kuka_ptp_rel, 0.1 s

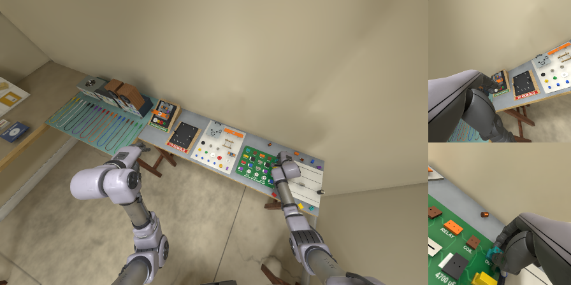R joints 2 15 69 -10 -35 39, 477 -451 43, 7 -4 -100, 88 -46 8, 7, tips 14 36 123, 21 59 125, 5 58 125, -12 43 56, -28 40 51. L joints 8 -1 139 2 -106 -9, 428 264 373, 7 6 -100, -99 15 -6, 96, tips 15 12 123, 26 -105 124, 5 -106 125, -16 -106 122, -40 -102 103. Torso joints 738. Base. Head -6 64. Camera 221 -6 930, 43 -4 -90, -10 -100 0

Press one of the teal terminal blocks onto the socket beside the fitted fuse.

R: PTP_REL {A1 0.15, A2 -0.06, A3 -0.78, A4 -0.27, A5 0.63, A6 0.21}
R: GRIP(0.0)
L: PTP_REL {A1 0.02, A2 -0.10, A3 -0.02, A4 -0.08, A5 0.00, A6 -0.07}
